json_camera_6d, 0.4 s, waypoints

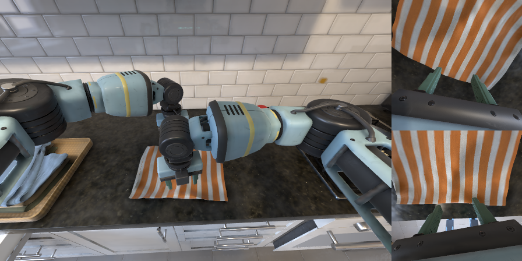R -41 162 447, 0 71 70, 98 -15 16, 66. L -81 38 583, 2 78 63, -98 14 -15, 66. Base. Head 0 42. Camera 1409, 0 -74 -67
{"right": {"position": [-0.041, 0.162, 0.447], "rotation": [-0.217, -0.686, 0.695, 0.976, -0.151, 0.156], "gripper": 0.066}, "left": {"position": [-0.081, 0.038, 0.583], "rotation": [0.207, 0.610, -0.765, -0.978, 0.145, -0.150], "gripper": 0.066}, "base": [0.000, 0.000, 0.000], "head": [0.001, 0.732]}

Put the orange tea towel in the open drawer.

{"right": {"position": [-0.058, 0.170, 0.476], "rotation": [-0.013, -0.701, 0.713, 1.000, -0.009, 0.010], "gripper": 0.066}, "left": {"position": [-0.062, 0.057, 0.601], "rotation": [0.006, 0.628, -0.778, -1.000, 0.004, -0.004], "gripper": 0.066}, "base": [0.000, 0.000, 0.000], "head": [0.001, 0.731]}
